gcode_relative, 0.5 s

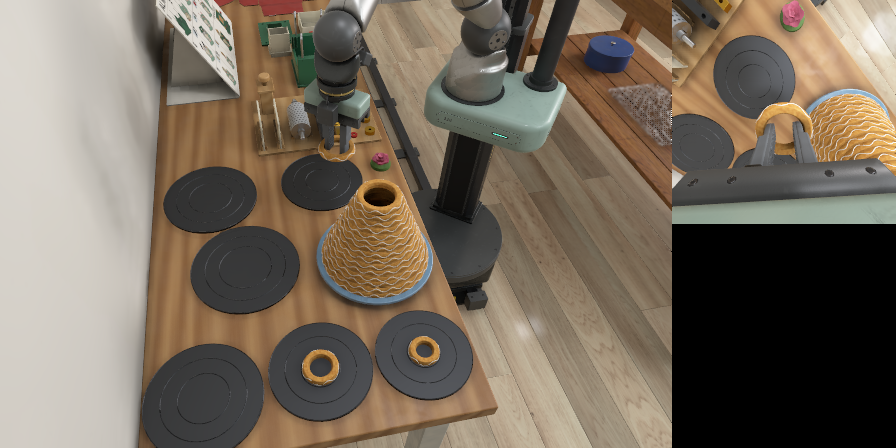R 562 -120 984, 0 -1 -100, -1 100 -1, 21. Camera 1236 255 1621, -58 -33 -75, -49 87 0

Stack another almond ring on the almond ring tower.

G91 G1 X59.1 Y82.3 Z51.4 A0.6 B-0.2 C17.9 S24.6
